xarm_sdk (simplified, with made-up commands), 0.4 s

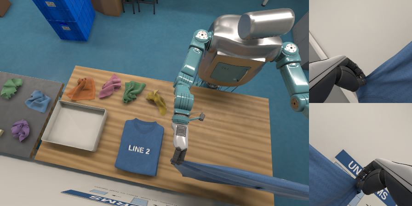R 772 -287 1325, 71 0 -70, 70 0 71, 0, tips 14 46 121, 22 54 125, 2 53 123. L 773 314 1324, 71 1 -71, -71 0 -71, 0, tips 15 -43 123, 21 -58 125, 4 -57 125. Base. Camera 816 -358 1982, -36 -8 -93, -20 98 -1
right.set_servo_cartesian([772.0, -287.2, 1325.4, 134.6, 0.3, 90.0])
right.set_gripper_position(0)
right.move_thumb(13.8, 45.8, 121.4)
right.move_index(21.9, 53.8, 124.8)
right.move_middle(2.5, 52.7, 123.0)
left.set_servo_cartesian([772.7, 314.0, 1323.8, -134.9, 0.2, -89.6])
left.set_gripper_position(0)
left.move_thumb(15.3, -43.5, 122.6)
left.move_index(20.6, -57.7, 125.1)
left.move_middle(4.4, -57.1, 125.1)
base.move(0.0, 0.0, 0.0)

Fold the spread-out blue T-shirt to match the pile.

right.set_servo_cartesian([772.0, -287.1, 1324.4, 134.5, 0.3, 90.0])
right.move_thumb(20.3, 76.4, 102.4)
right.move_index(18.8, 28.9, 110.8)
right.move_middle(4.4, 43.0, 117.9)
left.set_servo_cartesian([772.7, 314.0, 1323.4, -134.8, 0.2, -89.6])
left.move_thumb(21.0, -77.7, 101.7)
left.move_index(19.5, -31.5, 111.8)
left.move_middle(4.9, -44.0, 118.4)
base.move(0.0, -0.2, 0.0)
